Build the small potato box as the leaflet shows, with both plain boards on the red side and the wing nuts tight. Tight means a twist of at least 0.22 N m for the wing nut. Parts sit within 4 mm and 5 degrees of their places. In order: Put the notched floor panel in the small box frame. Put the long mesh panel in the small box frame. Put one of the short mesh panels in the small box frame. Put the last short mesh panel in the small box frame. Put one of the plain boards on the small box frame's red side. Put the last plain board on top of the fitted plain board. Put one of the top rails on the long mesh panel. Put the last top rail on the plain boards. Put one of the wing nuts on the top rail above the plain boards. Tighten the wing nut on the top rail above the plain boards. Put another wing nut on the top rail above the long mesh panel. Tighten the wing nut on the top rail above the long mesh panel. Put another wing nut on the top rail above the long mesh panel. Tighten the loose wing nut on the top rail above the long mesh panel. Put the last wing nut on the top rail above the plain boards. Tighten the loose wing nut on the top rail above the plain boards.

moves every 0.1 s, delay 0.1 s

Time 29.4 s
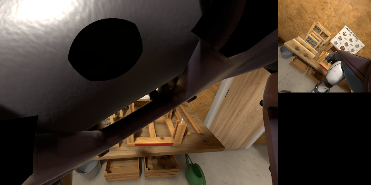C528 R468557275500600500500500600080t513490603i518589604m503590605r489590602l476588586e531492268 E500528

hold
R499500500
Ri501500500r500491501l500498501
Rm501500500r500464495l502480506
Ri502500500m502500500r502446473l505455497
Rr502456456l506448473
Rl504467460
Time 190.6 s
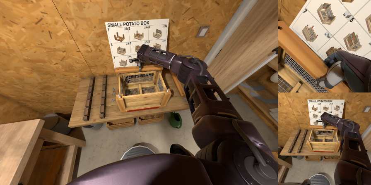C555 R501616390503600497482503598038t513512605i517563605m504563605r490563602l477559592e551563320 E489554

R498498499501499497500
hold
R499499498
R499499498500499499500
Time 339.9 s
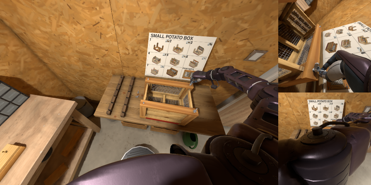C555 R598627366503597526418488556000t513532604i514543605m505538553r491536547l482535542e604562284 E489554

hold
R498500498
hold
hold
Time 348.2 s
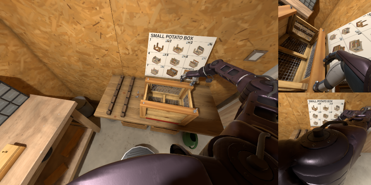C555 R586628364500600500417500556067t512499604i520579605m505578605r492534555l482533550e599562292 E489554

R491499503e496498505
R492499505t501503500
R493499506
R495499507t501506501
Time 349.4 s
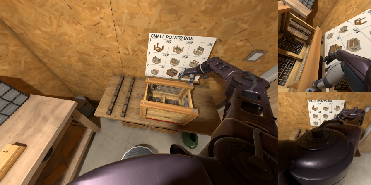C555 R587628372500600500417500556059t515507605i520578606m505578605r492534556l482533550e591565300 E489554

R508500499t492499499
R508499497t494496499
R507499495t496494500
R506499494t499492500
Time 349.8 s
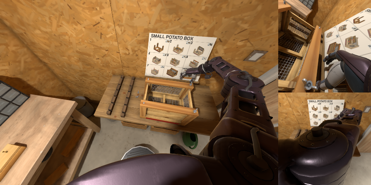C555 R590628371500600500417500556058t508508604i520578606m505578605r492534556l482533550e590566300 E489554

R505499492t500492500
R503499491t501492499
R502499490t502492499
R499499490t504493499
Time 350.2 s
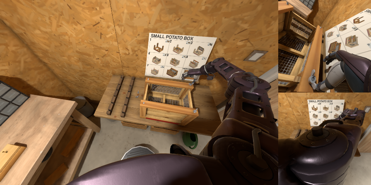C555 R592628368500600500417500556064t507502604i520578606m505578605r492534556l482533550e593565297 E489554

R498499490t505494499
R497499491t506496500
R495499491t506497500
R493498492t506498500
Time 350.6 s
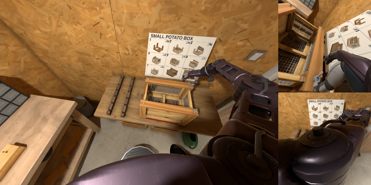C555 R591628365500600500417501555069t510497604i520578606m505578605r492534556l482533550e597564293 E489554

R491498494t506500500
R491499496t505501500
R491499497t504502501
R491499499t504503501
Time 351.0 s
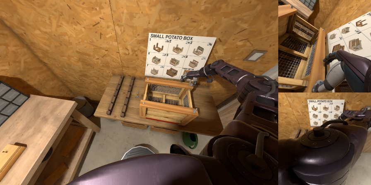C555 R588628364500600500417500555069t513496604i520578606m505578605r492534556l482533550e598563292 E489554

R491499501t503504501
R491499502t503505501
R492499503t502506501
R493499505t502507501
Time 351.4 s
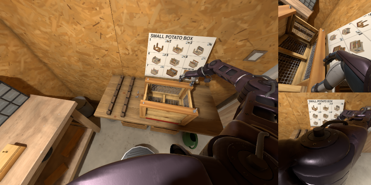C555 R585628365500600500417500556069t514496604i520578606m505578605r492534556l482533550e598563293 E489554

R494499506t501507501
R495499507t500508501
R497499508t499508500
R499499508t498509500
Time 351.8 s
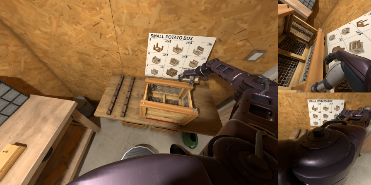C555 R584628369500600500417500556066t516500604i520578606m505578605r492534556l482533550e595564296 E489554

R501500508
R502500507t496506500
R504499506t495504500
R506499504t494502500
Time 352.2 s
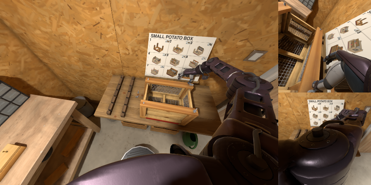C555 R585628371500600500417500556060t517505604i520578606m505578605r492534556l482533550e592565299 E489554

R508500503t494500500
R508500501t494498500
R508500498t494496500
R507500496t494494500
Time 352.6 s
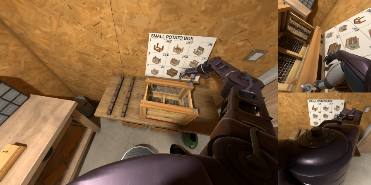C555 R589628372500600500417500556058t513507605i520578606m505578605r492534556l482533550e590566301 E489554

R507499495t495493500
R506499493t497492499
R505499491t499492499
R503499490t501493499
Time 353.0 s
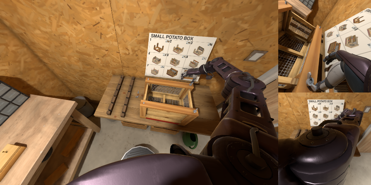C555 R592628369500600500417500556063t508502605i520578606m505578605r492534556l482533550e591566299 E489554

R501499490t502493499e509495493
R500499490t504494499e508494493
R498499490
R496499491t505497500
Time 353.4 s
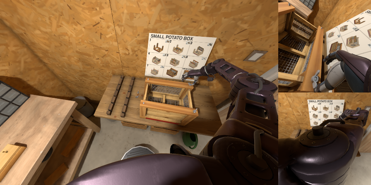C555 R591629366500600500417500555068t509498604i520578606m505578605r492534556l482533550e595564295 E489554

R494499491t506498500
R493499492t506499500
R492499494t506500500
R491499496t506501500
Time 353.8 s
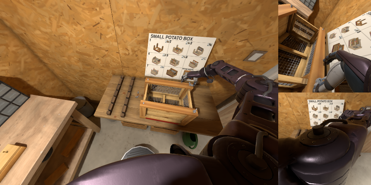C555 R589629364500600500417501555069t512497604i520578606m505578605r492534556l482533550e598563292 E489554

R490499498t505502501
R491498500t505503501
R491498501t504504501
R491499503t503505501
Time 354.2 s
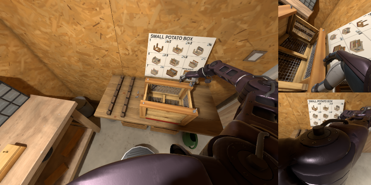C555 R586629364500600500417500555069t514496604i520578606m505578605r492534556l482533550e598563292 E489554

R492499504t502506501
R494499506t502507501
R495499507t501507501
R496499507t500508500
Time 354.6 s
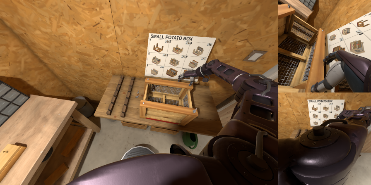C555 R584629367500600500417500556068t516498604i520578606m505578605r492534556l482533550e596564295 E489554

R497499507t498508500
R500499508
R502500508t496506500
R503500507t495505501
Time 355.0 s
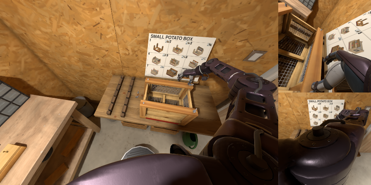C555 R585629370500600500417500556063t517503604i520578606m505578605r492534556l482533550e593565298 E489554

R505499506t494504501
R507499503t493502500
R507500501t493499500
R505500500t493497499
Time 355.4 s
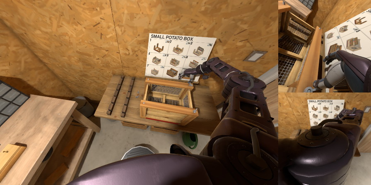C555 R587629372500600500417500556058t514507605i520578606m505578605r492534556l482533550e590566301 E489554

Rt494495499
Rt495494499
Rt497493499
Rt498493499
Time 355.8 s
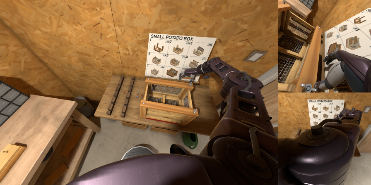C555 R588629372500600500417500556061t510504605i520578606m505578605r492534556l482533550e590566301 E489554

Rt499493499
R501499498
R504499497t500494499
R506499496t500494499
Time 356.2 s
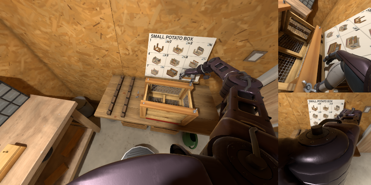C555 R589629372500600500417500556064t511502604i520578606m505578605r492534556l482533550e589567301 E489554

R506499495t500494499
R506499493t501494500
R505499492
R503499491
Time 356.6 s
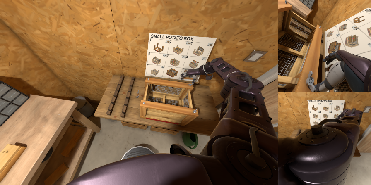C555 R591629370500600500417500556067t510499605i520578606m505578605r492534556l482533550e590566300 E489554

R501499490t502497499
R499499490t503498499
R498498490
R495498490t504499500
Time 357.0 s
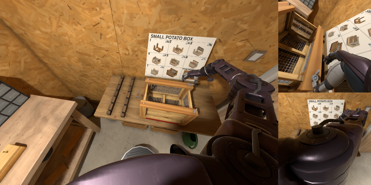C555 R592629367500600500417501555068t510498604i520578606m505578605r492534556l482533550e595565295 E489554

R494499491t504500500
R493499493t505501500
R492499494t505501500
R491499496t505502501
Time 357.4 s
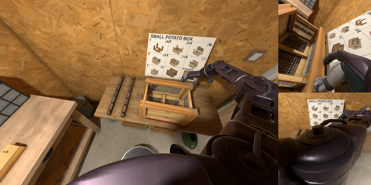C555 R589629364500600500417501556067t512498604i520578606m505578605r492534556l482533550e598564292 E489554

R490499497
R490498499
R491498501t504504501
R491499503
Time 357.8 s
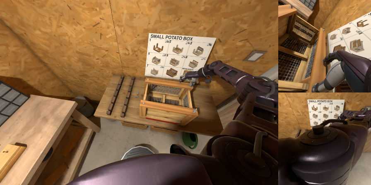C555 R586629364500600500417500555069t513497604i520578606m505578605r492534556l482533550e598564292 E489554

R492499504t503505501
R493499505t502506501e495499507
R494499506
R496499507t500507501
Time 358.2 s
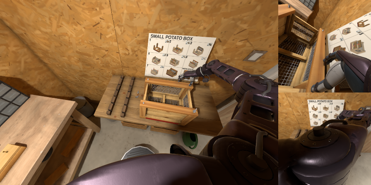C555 R584629367500600500417500556068t516498604i520578606m505578605r492534556l482533550e596563294 E489554

R498499508t499508500
R499499508t497508500
R501500508
R503500507t495505500
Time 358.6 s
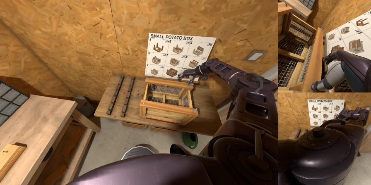C555 R584629370500600500417500556063t517502604i520578606m505578605r492534556l482533550e593564298 E489554

R505499506t494504500
R506499504t493502500
R507500502t493500500
R508500500t493498500
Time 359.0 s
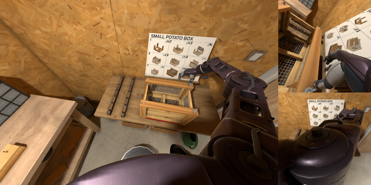C555 R588629372500600500417500556059t514507605i520578606m505578605r492534556l482533550e590566301 E489554

R508500498t494496500
R507500497t495494499
R507499495t497493499
R506499493t498492499
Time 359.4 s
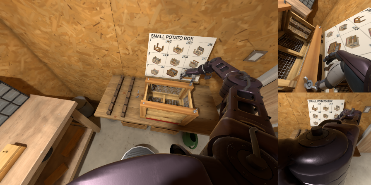C555 R590629371500600500417500556060t509505605i520578606m505578605r492534556l482533550e589566301 E489554

R504499491t500492499
R503499490t501493499
R501499490t502493499
R499499490t503495500
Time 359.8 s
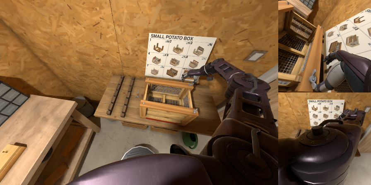C555 R592629368500600500417500556065t508500604i520578606m505578605r492534556l482533550e593565297 E489554

R497499490t504495500
R496499490t505497500
R494499491t506498500
R492499493t506500500
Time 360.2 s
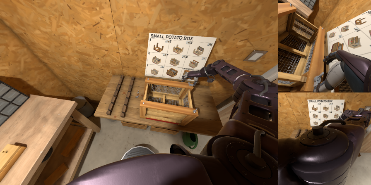C555 R590629365500600500417500555069t510496604i520578606m505578605r492534556l482533550e597564293 E489554

R491499495t506501500
R496499495t505502501
R506499493t505503501
R513499492t504503501
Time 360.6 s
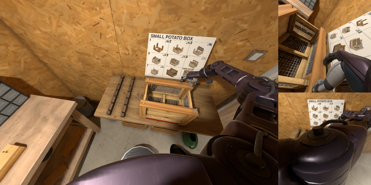C555 R590629363500600500417500555068t515498604i520578606m505578605r492534556l482533550e599563291 E489554

R515500493t499503500
R511500495t497502500
hold
R500499499
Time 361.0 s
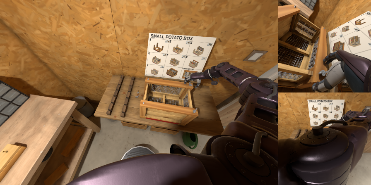C555 R595630361500600500417500556065t513501605i520578606m505578605r492534556l482533550e599564290 E489554

hold
hold
R498499499500503500500t500510500i500491500m500489500
R498499500500506500500t500512500i500489500m500488500
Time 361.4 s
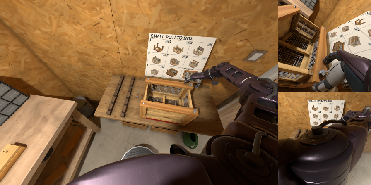C555 R595630361500600500418500557061t513502605i520577606m505576605r492534556l482533550e600564290 E489554

R499499499500509500500i500490500m500488500
R499499499501511500500t500510500i500489500m500488500
R498499499501513500500t499510500i500488500m500488500e507491492
R498499499500516500500t499510500i500489500m500495500
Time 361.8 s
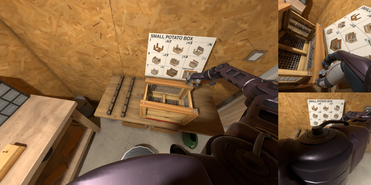C555 R595630362500600500428500569032t513516605i520562606m505560606r492534556l482533550e603562286 E489554

R498499500500525499500t500503500m500495500
R499500500500533499500t500504500
R499499500500533500500t501506499i500496499m500496499
R499499500500531501500t502519494i499491497m499491496r500500498l500500499
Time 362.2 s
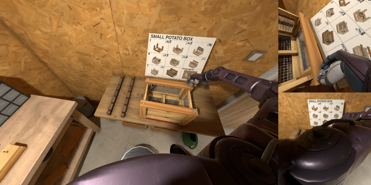C555 R595630362501600499464501593022t512522605i520555606m506557606r492534556l482533550e606557281 E489554

R498500500500529500500t502522492i499489496m499488494l500500498
R498499500500530500500t501508497i499496498m499493497r500500497
R498498500501532500500t501498501i500501501m500497500l501500498
R498498501501533500500r500500498l501500498
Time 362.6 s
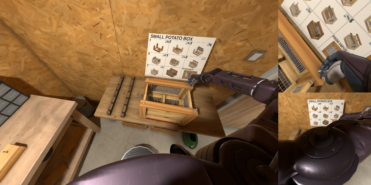C555 R594630362500600500514500599009t512529603i519548604m505554605r492534553l483533547e607556280 E489554

R499499501501535500500t501498501r500500498
R500499501500534499500r500500498l500500498
R500499500500522499500r500500498
Rt503500500r500501499l500501499
